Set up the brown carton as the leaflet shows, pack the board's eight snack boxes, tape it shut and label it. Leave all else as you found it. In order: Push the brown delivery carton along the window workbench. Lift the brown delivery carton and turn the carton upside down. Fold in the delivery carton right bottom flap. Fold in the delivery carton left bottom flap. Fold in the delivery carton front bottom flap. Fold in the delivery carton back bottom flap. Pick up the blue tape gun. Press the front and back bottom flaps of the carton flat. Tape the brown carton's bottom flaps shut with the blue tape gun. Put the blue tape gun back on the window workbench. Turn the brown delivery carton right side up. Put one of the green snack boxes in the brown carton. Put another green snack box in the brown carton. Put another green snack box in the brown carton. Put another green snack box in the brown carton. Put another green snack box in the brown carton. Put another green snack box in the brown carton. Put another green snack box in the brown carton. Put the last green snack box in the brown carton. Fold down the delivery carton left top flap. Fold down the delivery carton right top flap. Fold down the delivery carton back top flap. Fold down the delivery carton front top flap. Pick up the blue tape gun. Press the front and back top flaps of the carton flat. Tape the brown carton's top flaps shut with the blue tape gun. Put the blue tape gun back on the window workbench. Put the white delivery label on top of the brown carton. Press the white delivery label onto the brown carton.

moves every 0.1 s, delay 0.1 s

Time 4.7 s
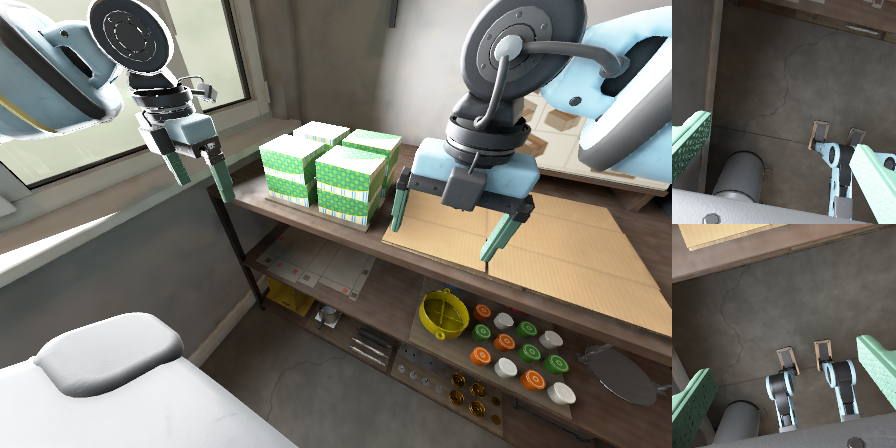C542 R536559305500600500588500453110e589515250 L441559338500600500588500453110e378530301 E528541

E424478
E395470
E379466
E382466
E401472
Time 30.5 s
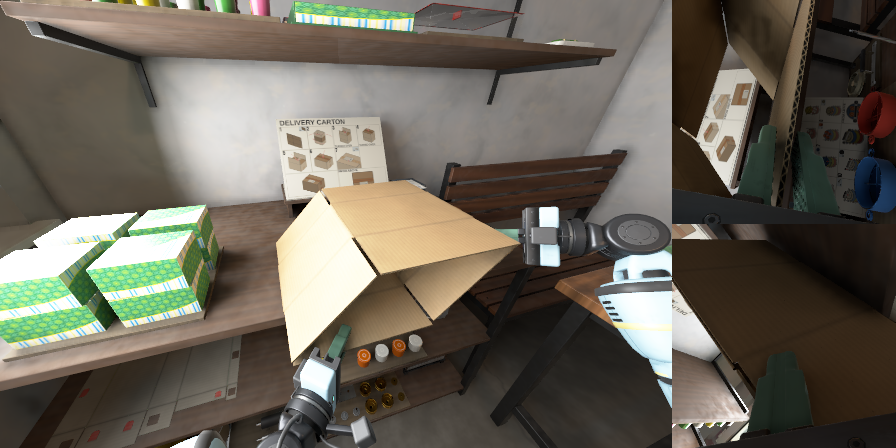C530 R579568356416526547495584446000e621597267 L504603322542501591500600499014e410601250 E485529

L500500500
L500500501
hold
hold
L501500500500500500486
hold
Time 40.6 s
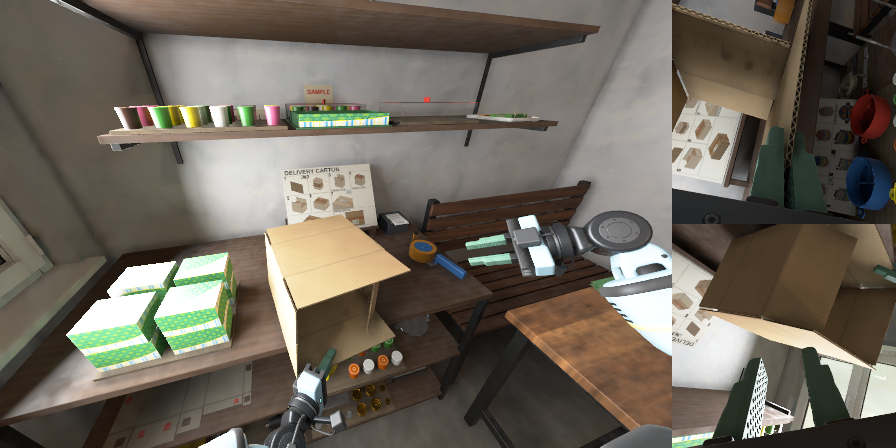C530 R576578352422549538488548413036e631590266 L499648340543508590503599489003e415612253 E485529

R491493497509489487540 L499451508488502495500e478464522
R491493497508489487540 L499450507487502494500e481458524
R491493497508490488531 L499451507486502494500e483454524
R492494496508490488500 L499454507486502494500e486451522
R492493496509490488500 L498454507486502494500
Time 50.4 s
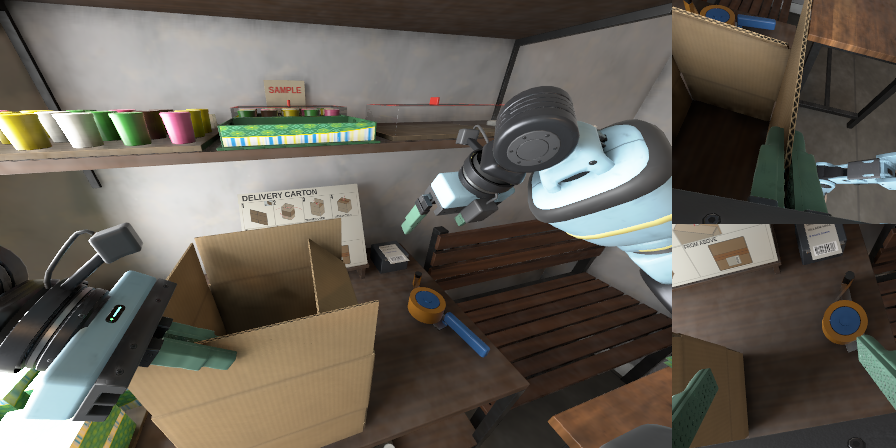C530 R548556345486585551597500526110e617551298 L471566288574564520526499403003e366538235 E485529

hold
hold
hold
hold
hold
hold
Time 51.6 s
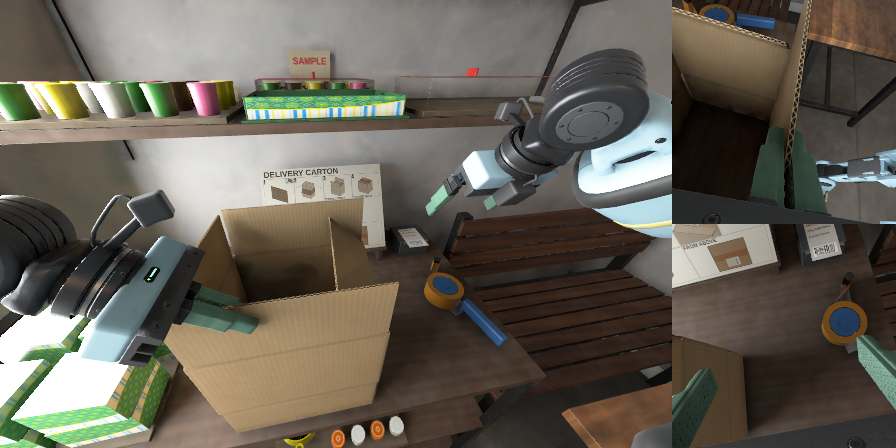C536 R564553339493585553599500513110e626549283 L479563292576564510512500401003e368536253 E492536

E553547
hold
hold
hold
hold
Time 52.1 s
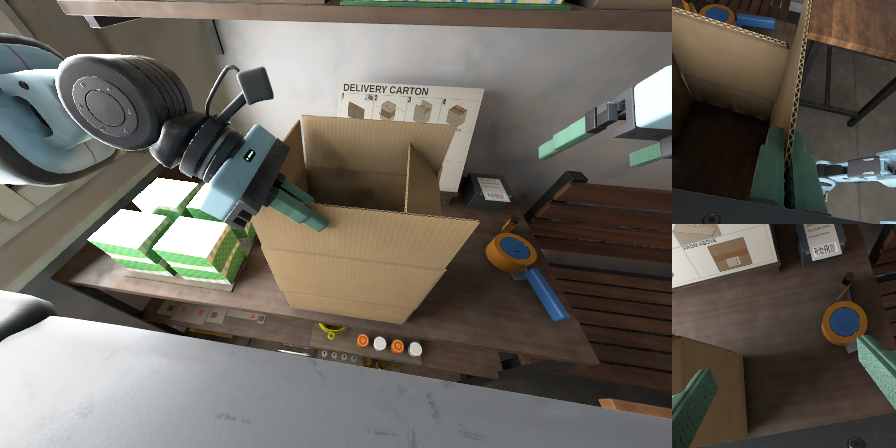C551 R592548319508585552599500485110e636544248 L497558297576564488485500401003e380531291 E508550

hold
hold
R478500501495500501460e491487516
R455500501489500502460e481473531 L500501500
R445500502487500502460e474467536 L499502501
R446500502487500502460e471464532 L499503501
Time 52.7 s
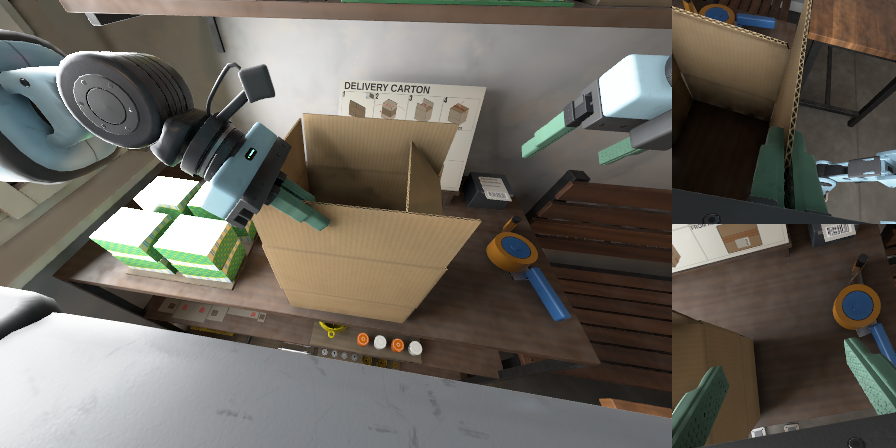C551 R580548319507590543599500484085e632538254 L497558297576564488484500401003e380531291 E509550

R447500501486500502473e469464529
R448501501486500502500e467463525
R451508501485500503500e467469522
R457516500485500503500e469485522
R472529498485500503500e480506519
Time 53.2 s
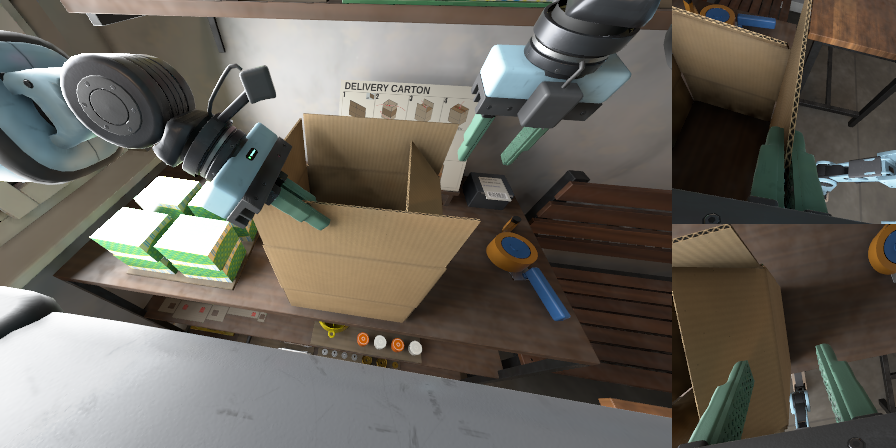C551 R553550320503598518599500484050e615519270 L498558298576564488484500401003e381531292 E509550

R487538498486499503500e489517515
R490535500490500502500
R485527501495500501500
R482522502
R483523502
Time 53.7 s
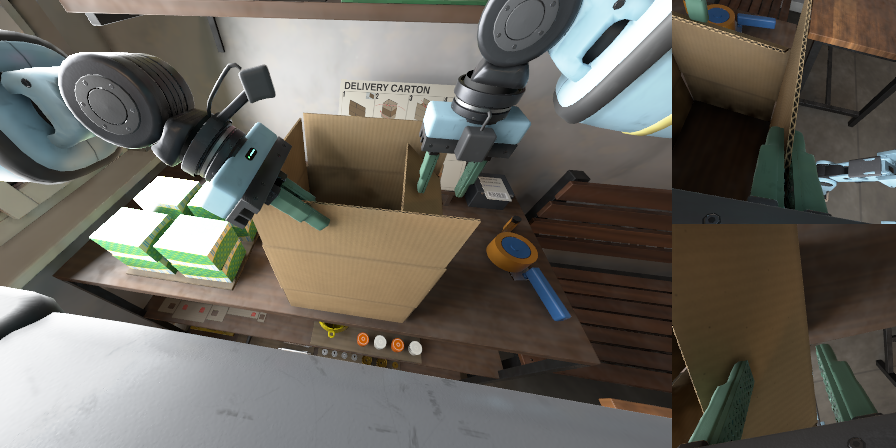C551 R543566320500600500599500484050e608525278 L498558298576564488484500401003e380531291 E509550

R486526503
R490527503
R495524502
R499519501
R501513501
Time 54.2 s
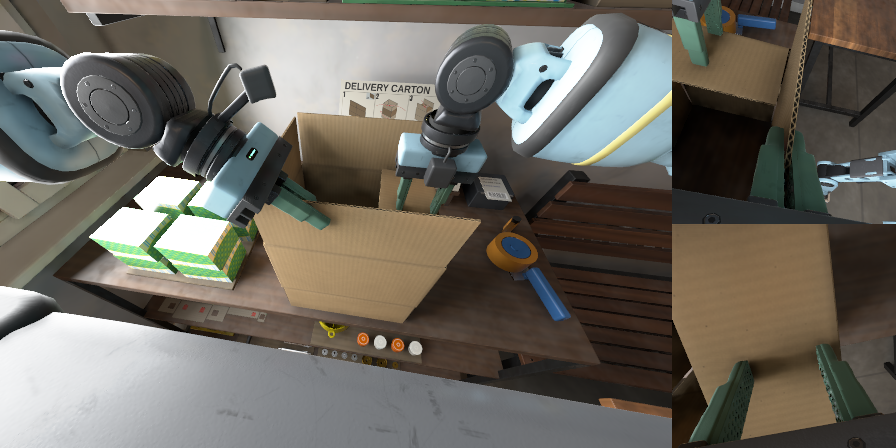C551 R537577320499600500599501484051e604531282 L498558298576564488484501401003e381531292 E509550

hold
hold
L499503500498500500511
hold
hold
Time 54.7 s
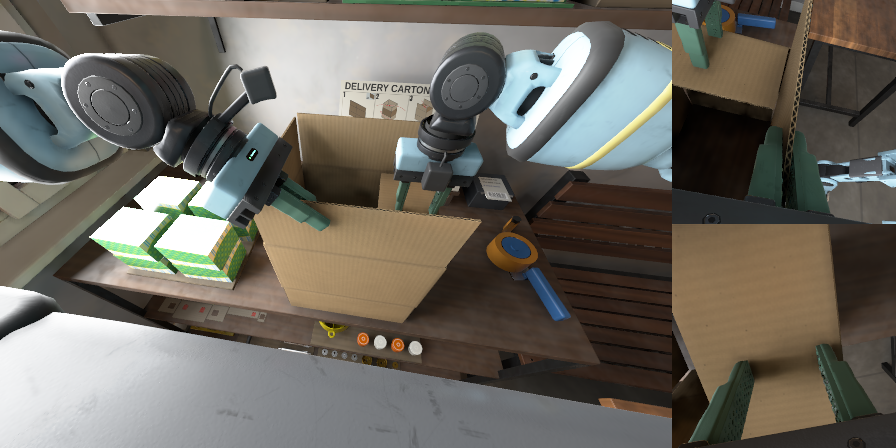C551 R538578321501600500599499484050e604531282 L498559298576564488484500401012e381531292 E509550

R501506501
L494494502
L482484504
L471476506
L467473506
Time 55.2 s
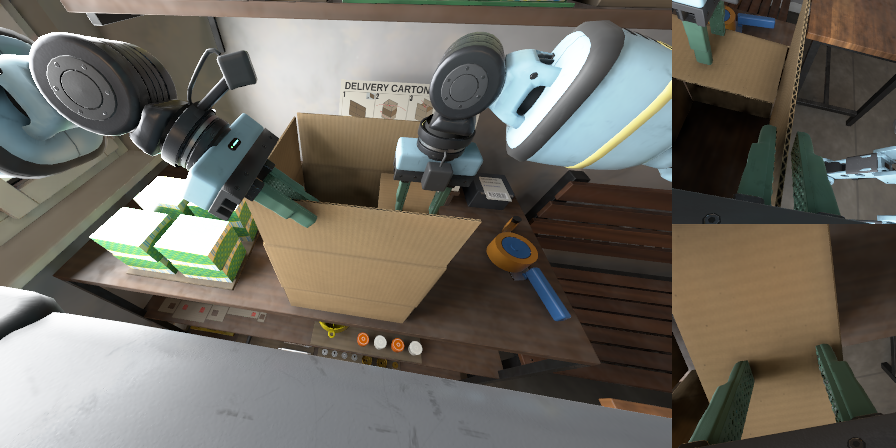C551 R538578320501600500599499484050e604531282 L492554299576564488484499401014e378531289 E509550

L467477512501500505500
L469485522502500511500e497488494
L470492529502500516500
L471496532502500518500
L474502532503500518500
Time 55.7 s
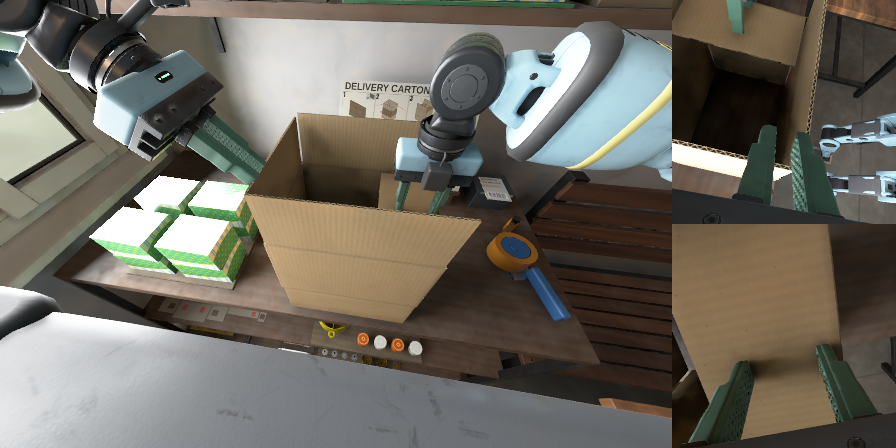C551 R538578321501600500599499484050e604531282 L475545308564576490485500401014e373528283 E509550

L477509532503500517500
L486518526502500513500
L498528517501500507500
L511530507e506504508
L524522501e510499510
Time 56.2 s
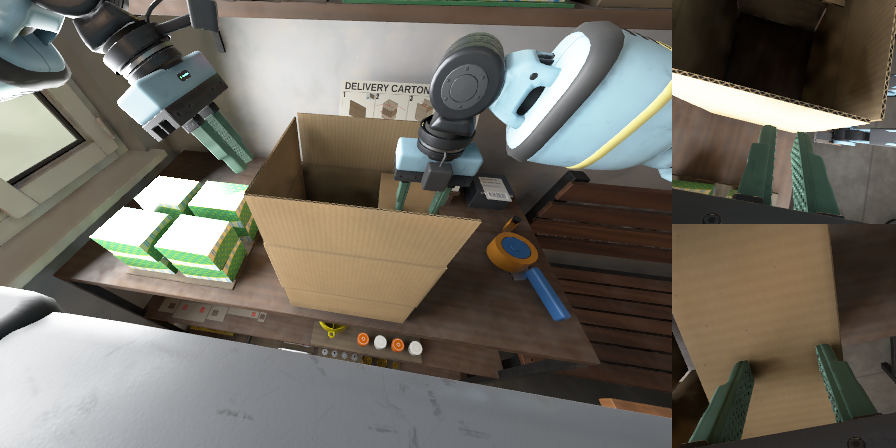C551 R538578321501600500599499484050e604531282 L468554321547588492484499401014e378527288 E509550

L531515498
L533516496
L530522496
L526527497
R501501501 L519533498
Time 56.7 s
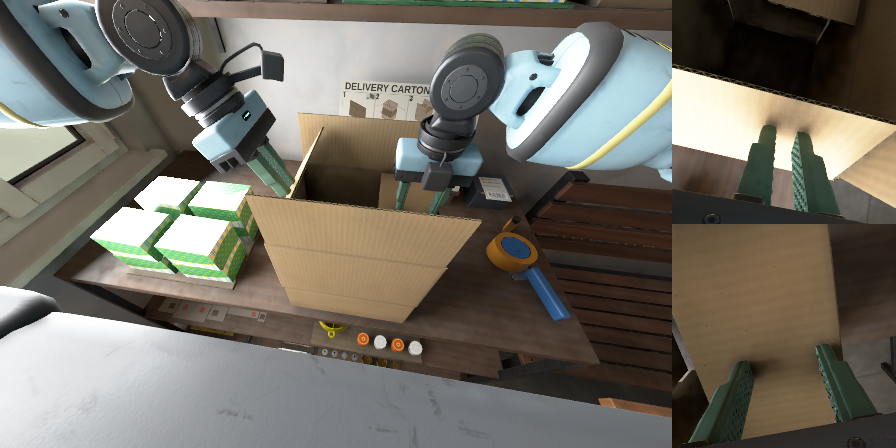C551 R538578321501600500599499484050e604531282 L483564319547588492484500401014e386527295 E509550

R502491501 L511538499e504512506
R504478501 L504532500e501510503
R507466501 L499518500e500506501
R505461505 Le498501499
R499459511
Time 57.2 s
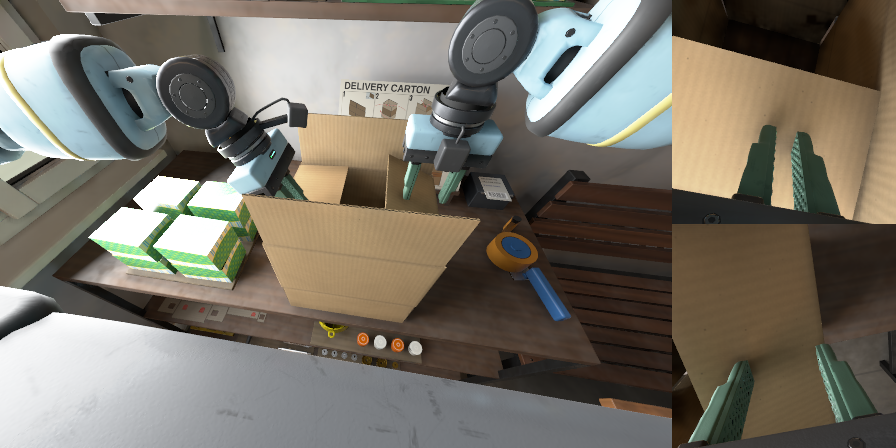C551 R540567321500600500599500484050e604527281 L487576318547588493484500401014e388531298 E509550

R496469511
R497484506
hold
hold
hold
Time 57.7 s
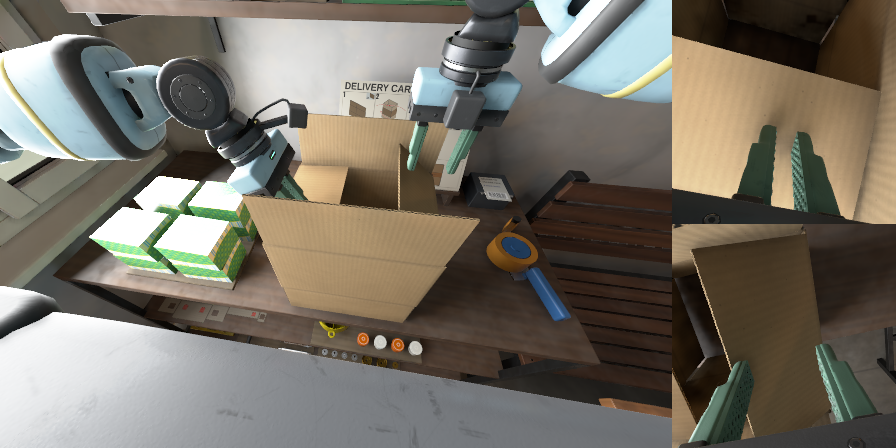C551 R539557324500600500599500484050e600521281 L487576318547588493484500401014e388531298 E509550

hold
hold
R500501502
hold
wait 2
R486496505506500499540e491491502
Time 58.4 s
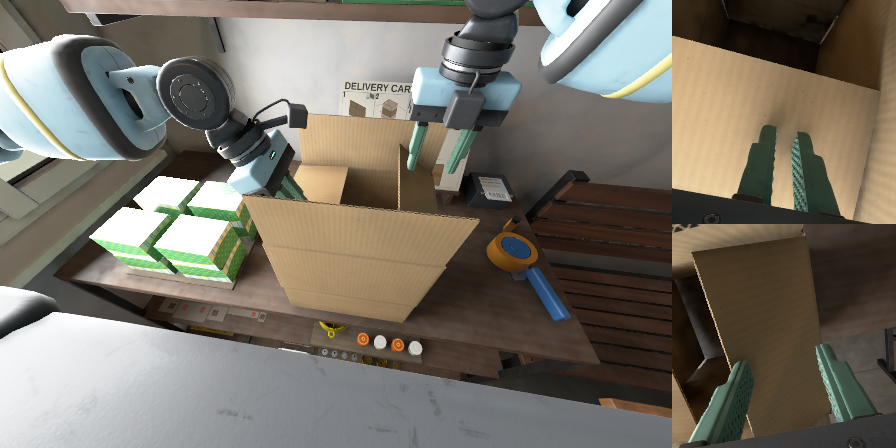C551 R539557324500600500599500484050e600521281 L487576318547588493484500401014e388531298 E509550

R472492511512501498540
R465495518509500498540
R465503523503500500540
R469513521499500500530
R473518516498500500500
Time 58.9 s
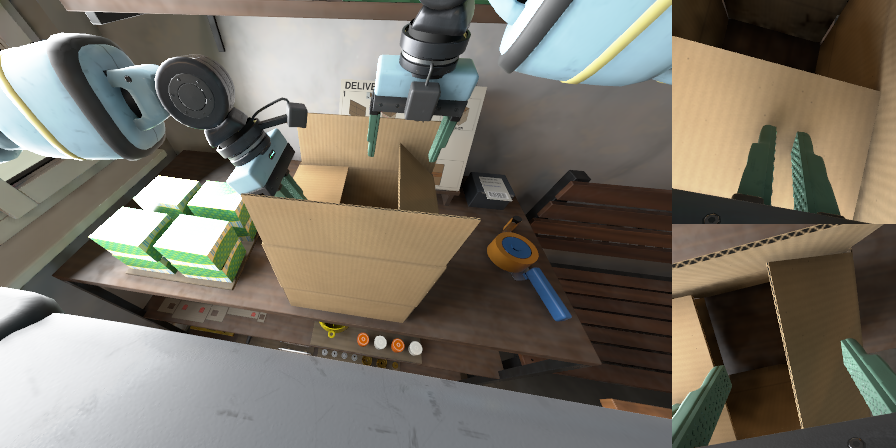C551 R526555331502599511599500484094e589518285 L487576318547588493484500401014e388531298 E509550

R477522510498500501500
R480526505498500501500
R484528503498500501500e488512506
R487530502497500501500e490512505
R494531501
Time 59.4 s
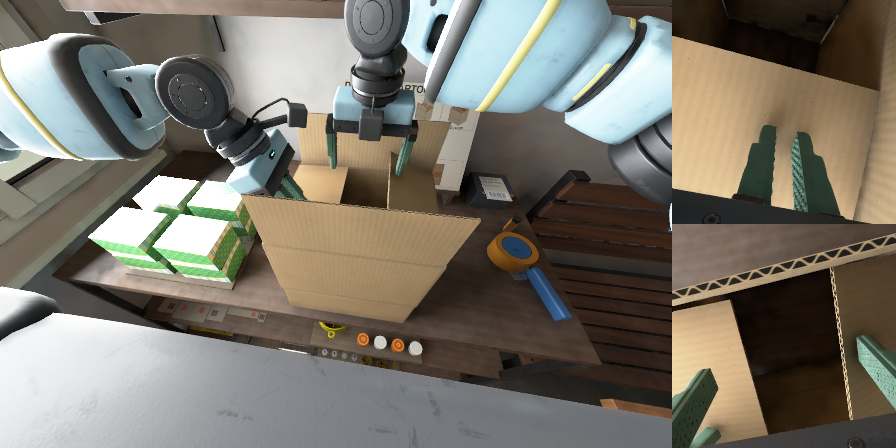C551 R514567336501600507599500484110e577524291 L487576318547588493484500401014e388531298 E509550

R499531500
R502519500
hold
R501503500
hold
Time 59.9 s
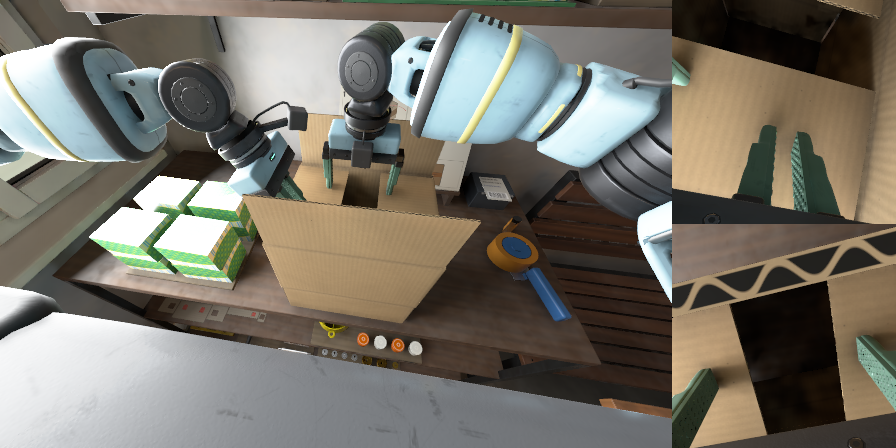C551 R513578336500600505599500484110e577529292 L487577318547588492484500401014e388531298 E509550

L498497501500500500522
L490481502500500495500
L481465502499500490500
L475457499498501488500
L475458496498501486500
L476464489498501484500e471505469
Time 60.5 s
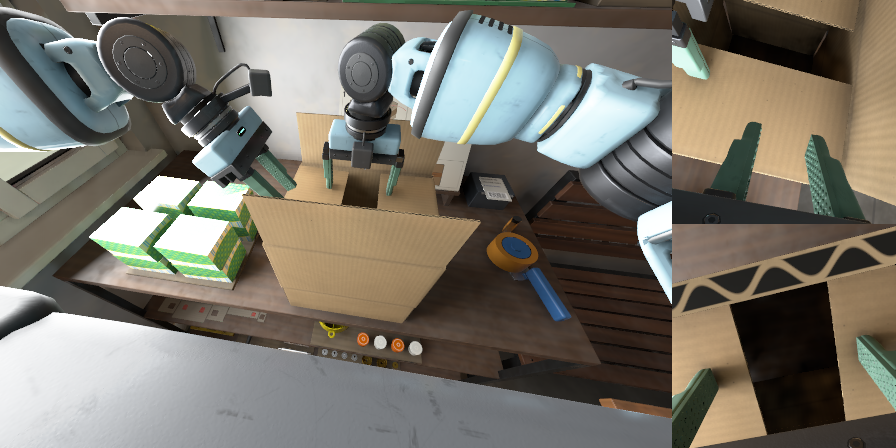C551 R513578336500600505599501484110e578530292 L480564318557582491484501401036e380532291 E509550

L477472481498501483500
L479477475498501484500
L483482473498501485500
L494493474498501490500
L506505477499500496500
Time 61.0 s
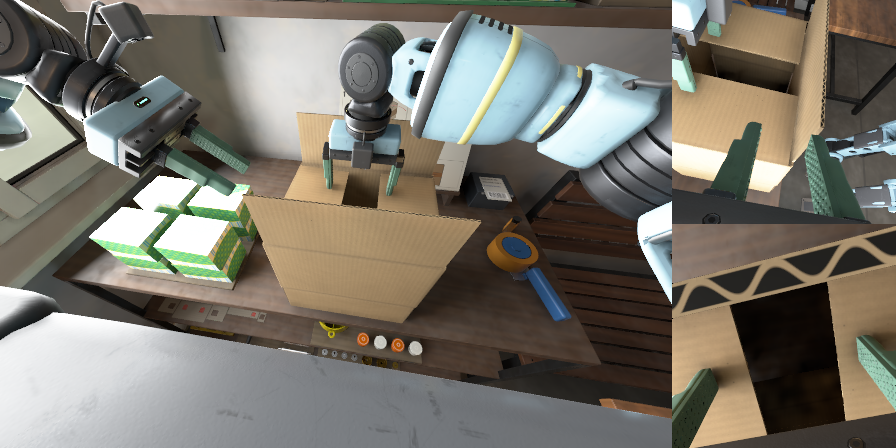C551 R513578336500600505599501484110e578530292 L468549308578562488483502401036e365537273 E509550

L515512485
L518514493
L520515497
L519514498
L511509499
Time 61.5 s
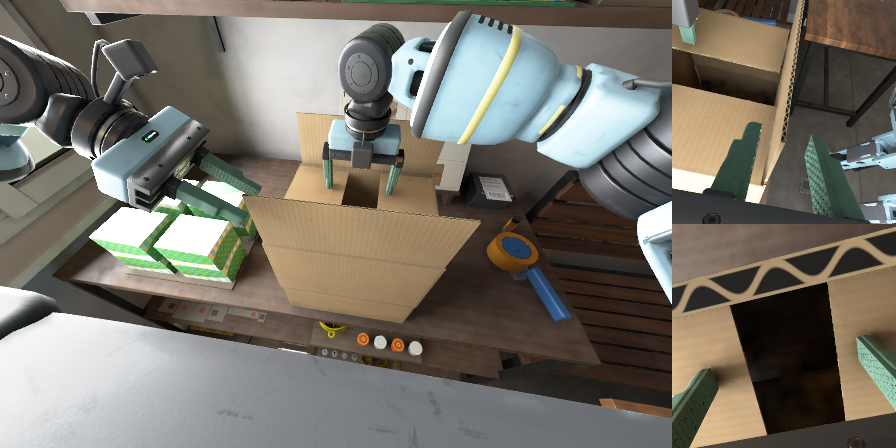C551 R513578336500600505599501484110e577530292 L475554301580559488483502401036e364539273 E509550

L504503500
hold
hold
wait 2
L500500500500500500464
hold
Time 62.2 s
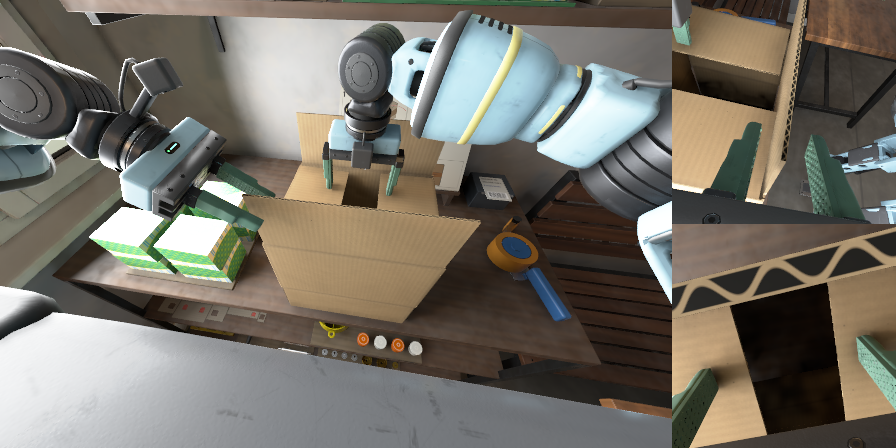C551 R513578336500600505599501484110e577530292 L478556300580559488483502401036e366539275 E509550

hold
hold
hold
hold
hold
hold
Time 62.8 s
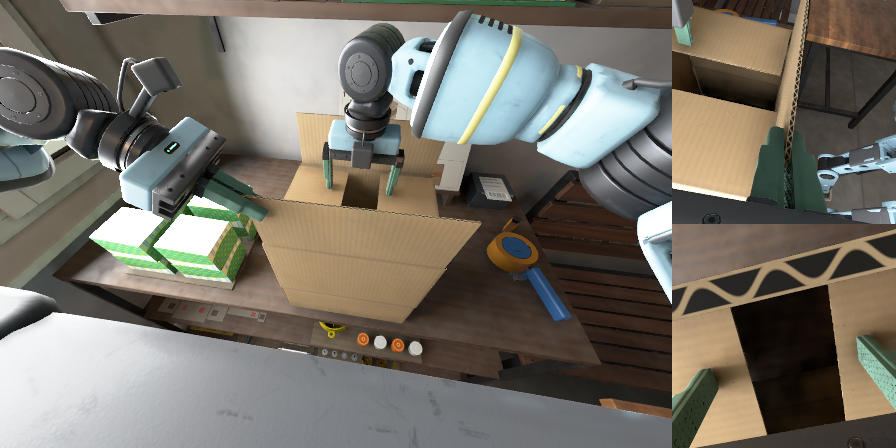C551 R512578336500600505599501484110e577530292 L478556300580559488484503401003e366539275 E509550

L500501502496501500500
L501501507490501501500e507497510
L502502511485501502500
L502502513483500503500
L502503513482500503500
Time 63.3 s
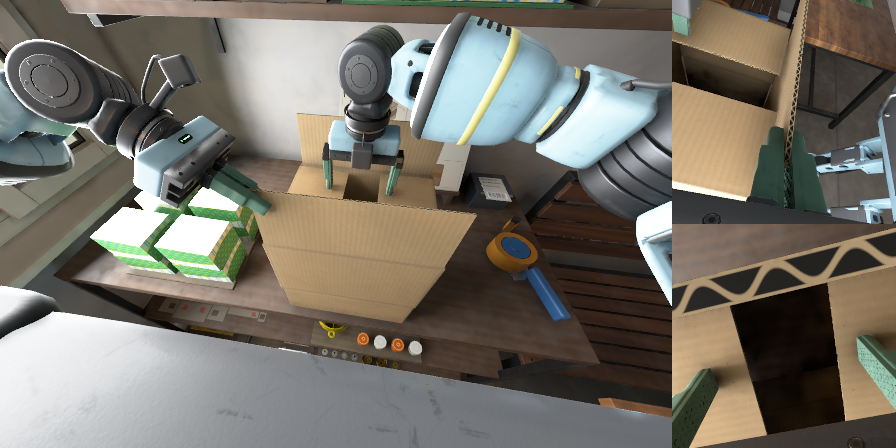C551 R513579336500600505599501484110e577530292 L478557304578558479483487402003e368538278 E509550

L502504513481500503500
L503505513481500503500
L503506513481500503500
L502507512481500503500e513502515
L502508512481500503500e514502515
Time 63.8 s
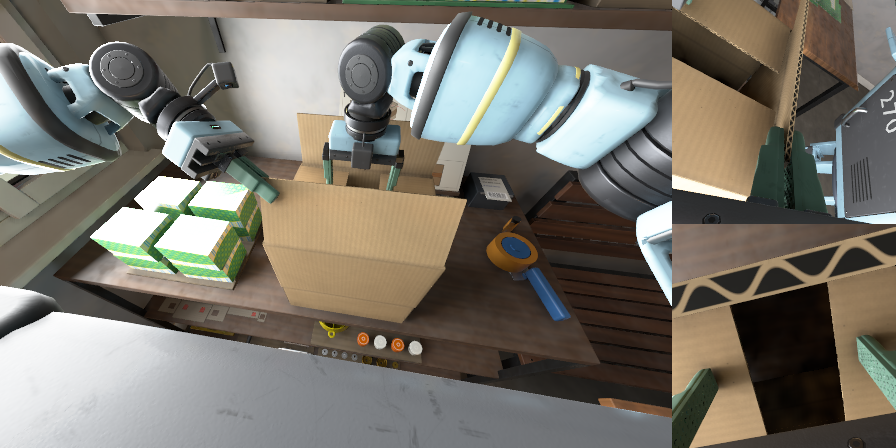C551 R513579336500600505599501483110e577530292 L479559311575553460485455412003e375540287 E509550

L502509511481500503500e515505515
L502510511481500503500e514509514
L503510510482500503500e515514514
L502511509481500503500e515519513
L502509507486500502500e511516509
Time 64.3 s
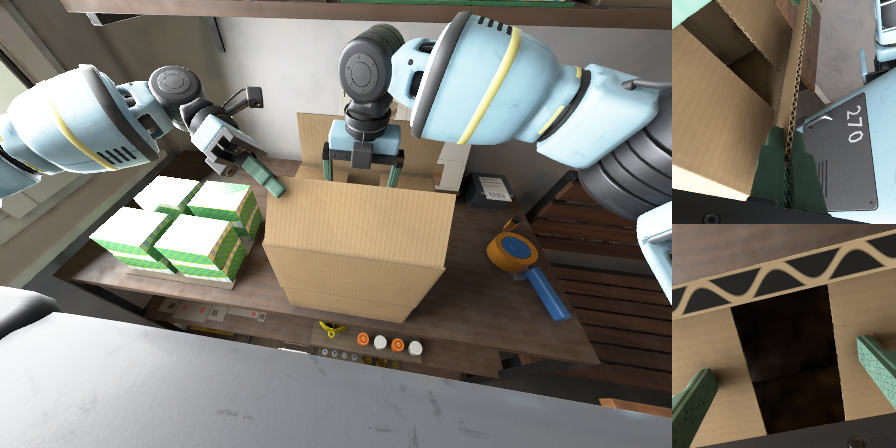C551 R513579336500600505599501483110e577530292 L480563316573541445488428432003e383543295 E509550

L501506503493500501500
hold
L501501500499500500500
R501501501
hold
L501501500500500500511
hold
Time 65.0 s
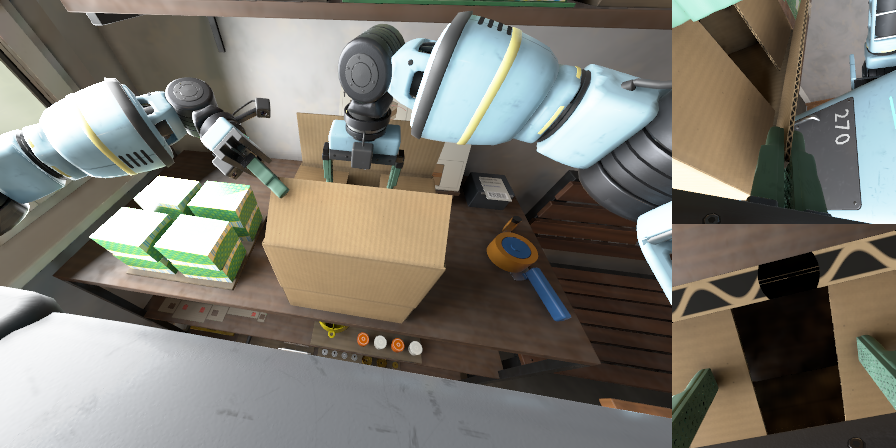C551 R513579336500600505599501483110e577530292 L480564318572536441490421439003e385547297 E509550

hold
hold
L494500502
L483498506e495509495
L475495507502500501500e492512492
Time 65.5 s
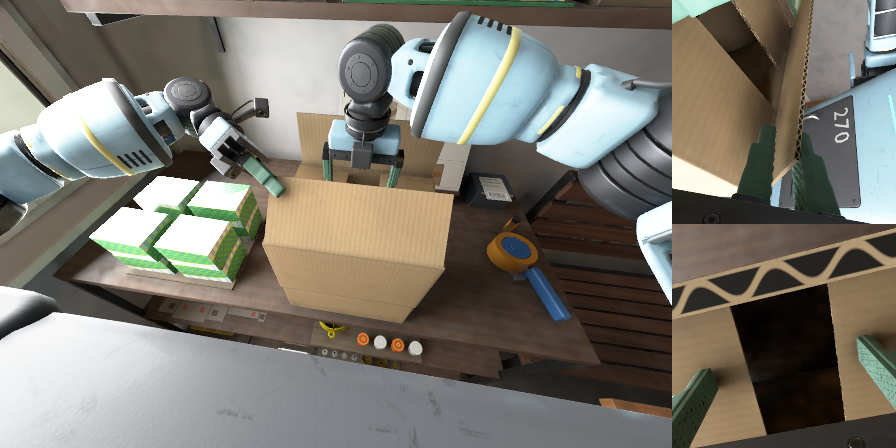C551 R512578336500600505599501483110e577530292 L479564318572536441489421439015e385547297 E509550

L475493502505501501500e490505491
L481491494510503503500
L488490486516504504500
L494489481518504504500
L496489480519504505500
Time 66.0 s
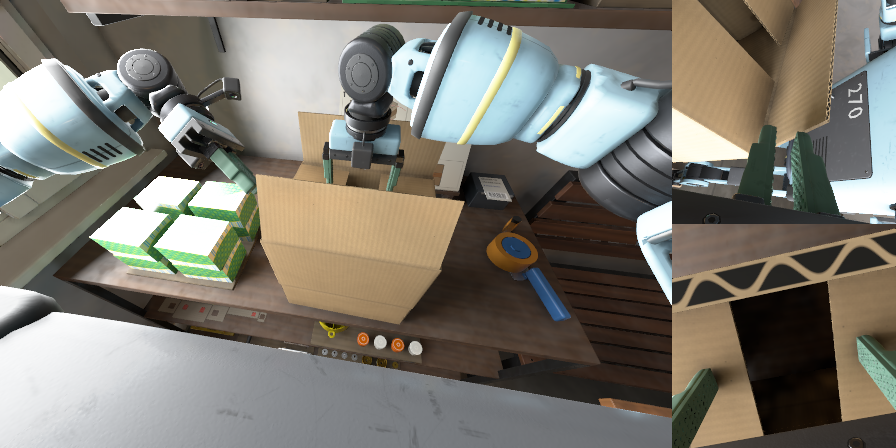C551 R513579336500600505599501483110e577530292 L469560315568550446490433426014e379548292 E509550

L495489480519504505500
L495488481518504505500
L496489482518504505500
L499490482518505505500
L508493486518505504500
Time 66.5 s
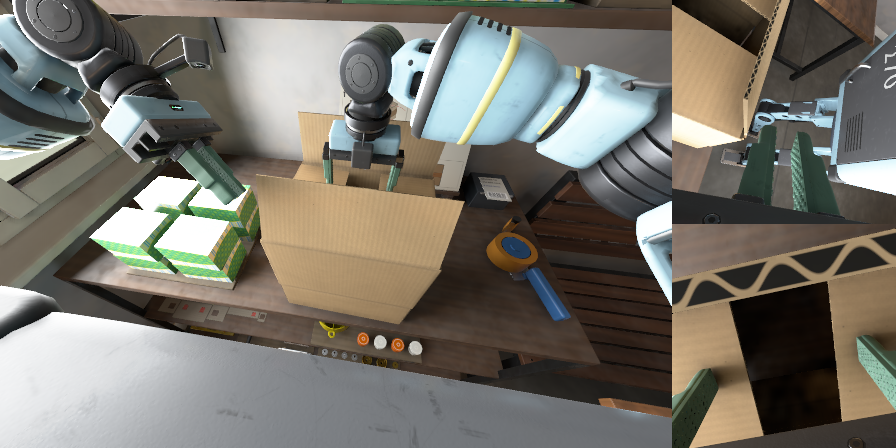C551 R513579336500600505599501483110e577530292 L467554304559572462489461408014e374541286 E509550

L522498492518504504500e512485511
L532503499516504504500e519486519
L536507506515503503500e525489523
L534510513513502501500e524494521
L531513518510501500500
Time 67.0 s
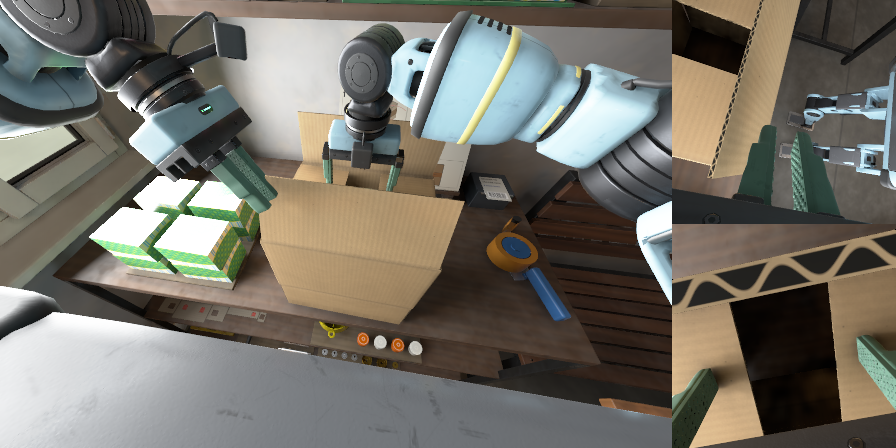C551 R512578336500600505599501483110e577530292 L481554303551584483483490402014e381534293 E509550

L526519521506500499500
L521525522504499499500
L514530519503499499500
L508535515
L503537509
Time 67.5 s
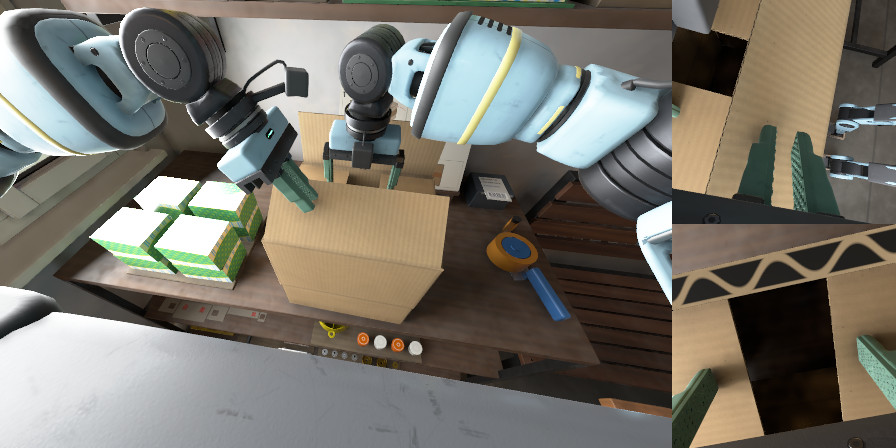C551 R513579336500600505599500483110e577530292 L491566313552585492484500401014e390537300 E509550

L501533503e498513499
L500523499
L500512498
hold
hold
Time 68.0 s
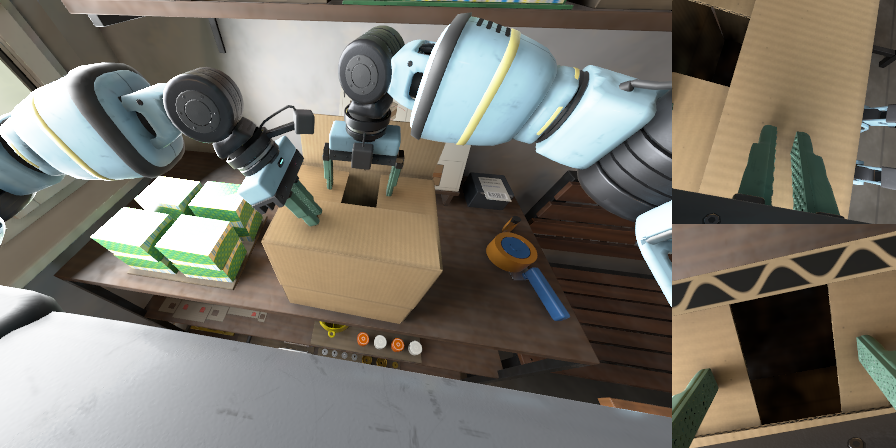C551 R513579337500600505599500483110e577530292 L492576315553584492484501401014e390543301 E509550

R505481504508501498460
R510460505515501497460 L500507499
R513448505518502497460
R513450505518502497470e514469487
R512457507519502496500e511471488
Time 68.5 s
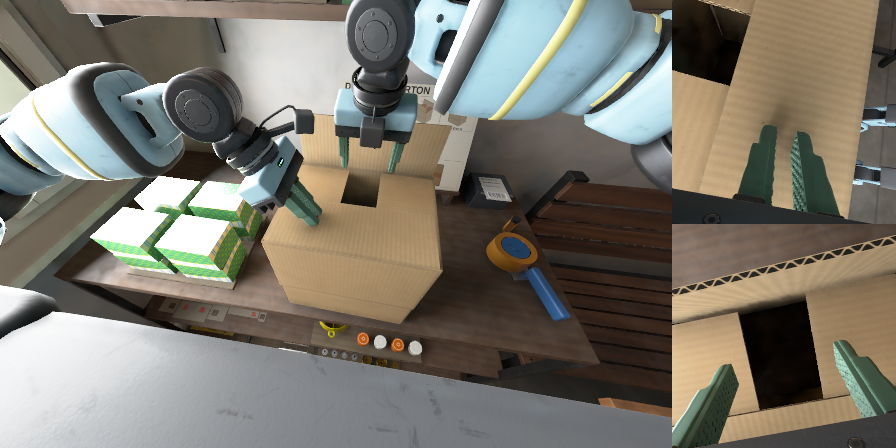C551 R517563338505597525598500481069e581522289 L492576315553584492484501401014e390543301 E509550

R510466508518501496500e510477488
R509475508518500496500
R509481510518500497500
R510485513518500497500
R510487518518500496500
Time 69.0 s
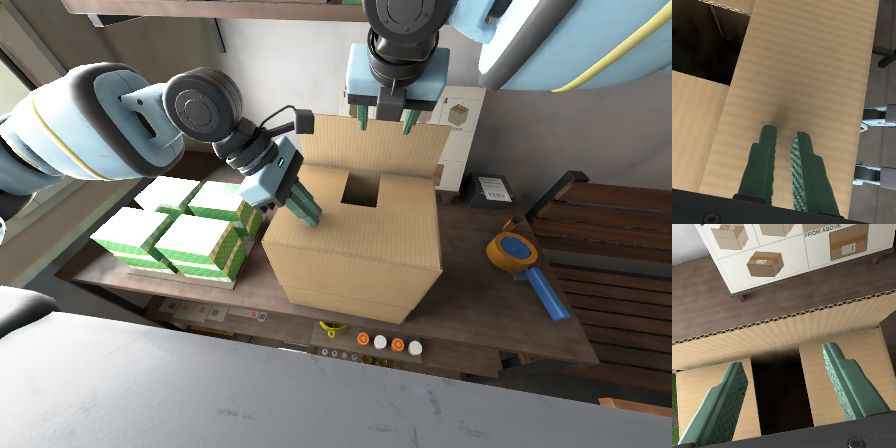C551 R522547342511582556598500480060e587511284 L492576315553584492484501401014e390543301 E509550

R512493532517500496500
R512501545515500497500e500506503
R512510544509500498500
R508516533502500499500
R504524519493500501500
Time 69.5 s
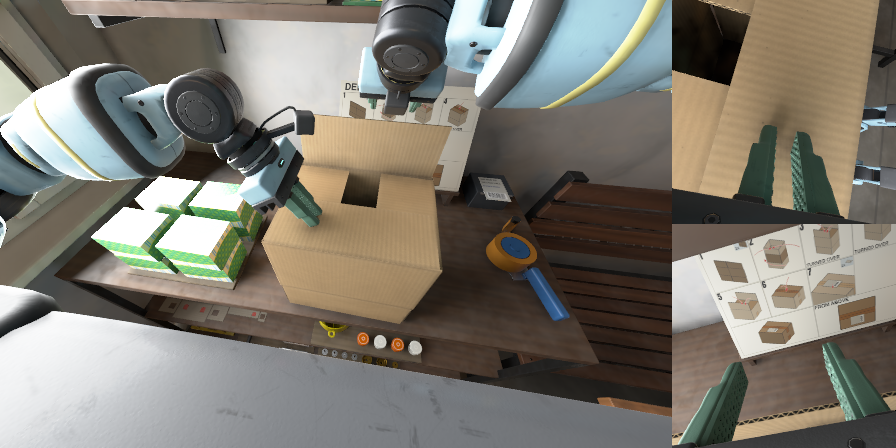C551 R528547361515565574598500480060e589513284 L492577315553584492483501401014e390543301 E509550

R501528505487500503500
R499521493488500503500
R497510484491500502500
R495503476492500502500e503494497
R494502470491500502500
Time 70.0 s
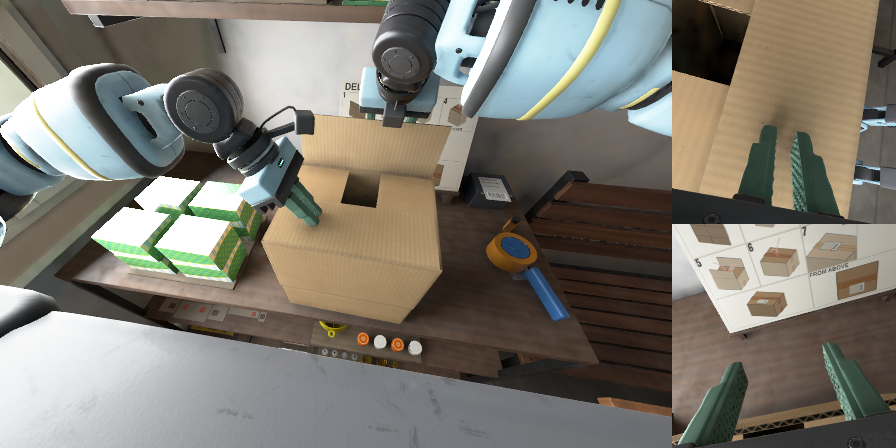C551 R528557359513578561598500480060e587518286 L492577315553584492483501401014e390543301 E509550

R493505466489500502500
R493508464486500503500
R493514466484500503500
R494519470482501503500
R494526477481501504500
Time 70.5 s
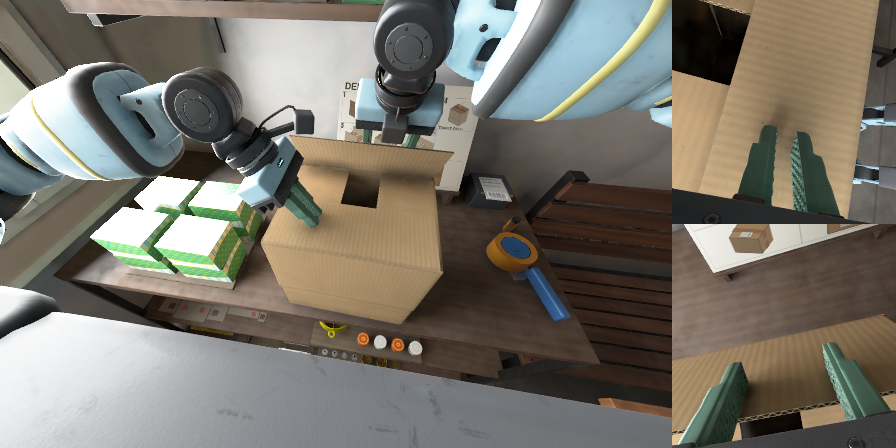C551 R524560341508591542598500480060e589517285 L492576314553584491483500401014e390543300 E509550

R496533483480500504500e497518507
R498535490481500504500e496519507
R499534496482500504500
R500524501489500502500
R501512502496500501500
